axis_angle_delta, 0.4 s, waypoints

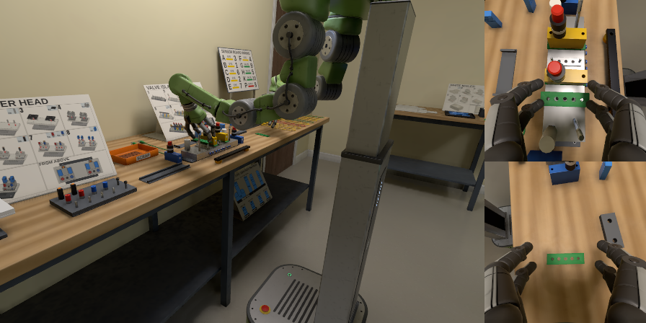R 507 -414 73, 7 50 -86, 99 -14 0, 100, tips 18 -58 147, 18 58 147, -18 58 147, -18 -58 147. L 538 63 87, 1 -50 -87, -100 -1 0, 68, tips 18 42 146, 18 -42 147, -18 -44 147, -18 44 147. Base. Camera -240 965 397, 50 -80 -34, -84 -55 4

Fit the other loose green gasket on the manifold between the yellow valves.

right position: 0.0 0.3 -4.8; gripper: 10.0; thumb: 0.0 0.0 0.0; index: 0.0 0.0 0.0; middle: 0.0 0.0 0.0; ring: 0.0 0.1 0.0
left position: 0.0 0.0 -0.7; rotation: 0.13 0.11 0.99 0.5; gripper: 6.8; thumb: 0.0 0.0 0.0; index: 0.0 0.0 0.0; middle: 0.0 4.0 -1.0; ring: 0.0 -4.0 -1.0
base: 0.0 0.0 0.0
